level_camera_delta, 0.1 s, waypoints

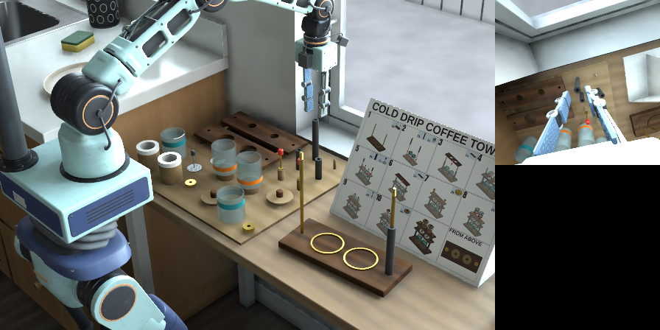R 137 967 1847, -1 100 0, 69 1 -72, 36. Base. Camera 1881, -2 53 85, 100 4 0

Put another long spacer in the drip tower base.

R500540500500501499500 B500500500
